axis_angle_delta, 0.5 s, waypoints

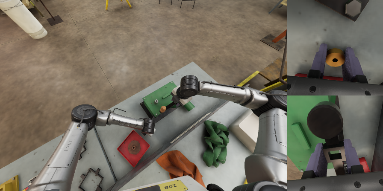R 399 -247 216, 0 0 -100, -92 -39 0, 32. L 289 -51 12, 0 0 -100, -78 -62 0, 30. Base. Camera 220 -11 753, 42 -8 -90, -18 -98 0

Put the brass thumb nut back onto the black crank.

right position: 3.5 9.8 2.0; rotation: 0.00 -0.99 -0.15 0.4; gripper: 0.0
left position: 0.0 0.0 0.0; rotation: -0.10 -0.31 0.95 0.1; gripper: 0.0
base: 0.0 0.0 0.0
